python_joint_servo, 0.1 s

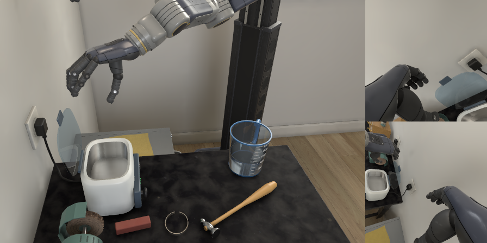R joints -24 69 32 97 -33 -116 -26, 541 -201 454, 0 0 -100, 100 0 0, 96, tips 15 -12 123, 21 106 124, 4 106 125, -13 107 122, -28 104 102. L joints -37 66 59 55 -14 -48 -60, 748 13 312, 45 -3 -89, -74 55 -39, 64, tips 15 -7 125, 21 -86 126, 4 -86 125, -12 -87 122, -27 -89 109. Torso joints 692. Camera 1125 531 670, -66 -48 -57, -60 80 2
right.servo_j([-0.419, 1.200, 0.553, 1.695, -0.580, -2.016, -0.458])
right.gripper.move(0.096)
right.move_thumb(0.015, -0.012, 0.123)
right.move_index(0.021, 0.106, 0.124)
right.move_middle(0.004, 0.106, 0.125)
right.move_ring(-0.013, 0.107, 0.122)
right.move_little(-0.028, 0.104, 0.102)
left.servo_j([-0.645, 1.153, 1.036, 0.964, -0.239, -0.846, -1.047])
left.gripper.move(0.064)
left.move_thumb(0.015, -0.007, 0.125)
left.move_index(0.021, -0.086, 0.126)
left.move_middle(0.004, -0.086, 0.125)
left.move_ring(-0.012, -0.087, 0.122)
left.move_little(-0.027, -0.089, 0.109)
torso.move(0.692)

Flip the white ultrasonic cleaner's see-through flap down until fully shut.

right.servo_j([-0.420, 1.197, 0.555, 1.697, -0.579, -2.015, -0.458])
left.servo_j([-0.547, 1.158, 1.010, 0.681, -0.082, -0.628, -1.227])
left.move_thumb(0.015, -0.007, 0.124)
torso.move(0.693)
